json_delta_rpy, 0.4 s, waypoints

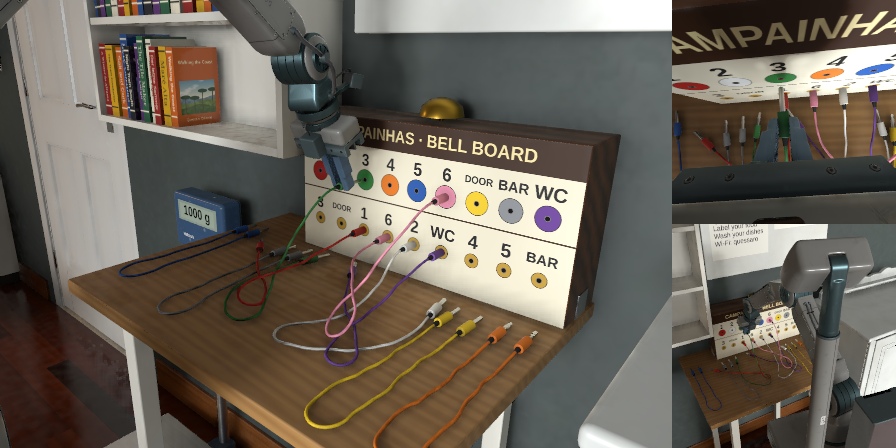R 719 156 169, 43 8 -90, 18 -98 0, 12. Camera 160 -542 394, 58 75 -32, 79 -61 1

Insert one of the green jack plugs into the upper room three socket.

{"arm": {"position": {"x": 8.5, "y": 1.0, "z": 0.0}, "grip": 0.00}}
